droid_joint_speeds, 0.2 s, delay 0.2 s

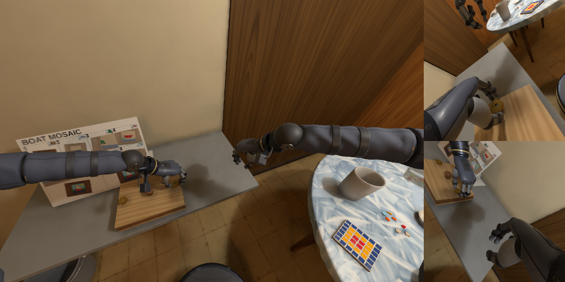R joints 101 53 -109 121 72 -44 30, 483 -124 174, 0 0 -100, 70 71 0, 21, tips 15 29 124, 24 64 125, 6 64 125, -10 40 66, -22 39 60. L joints 92 56 -119 114 83 -28 -5, 460 156 69, 0 0 -100, -46 89 0, 34, tips 15 -22 124, 24 -72 126, 7 -71 126, -10 -41 66, -21 -39 59. Torso joints 702. Base. Camera 133 -1 619, 73 0 -68, -1 -100 0

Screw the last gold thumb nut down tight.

[0.00, 0.00, -0.01, 0.00, 0.00, 0.01, -0.01, 0.78, 0.000, 0.000, 0.000, 0.000, 0.000, 0.000, 0.000, 0.000, 0.000, 0.000, 0.000, 0.000, 0.000, 0.000, 0.000, -0.94, -0.04, 1.01, 0.36, -1.36, -1.18, 1.97, 0.64, 0.000, 0.000, 0.000, 0.000, 0.000, 0.000, 0.000, 0.000, 0.000, 0.000, 0.000, 0.000, 0.000, 0.000, 0.000, 0.001, 0.000, 0.000, 0.00]
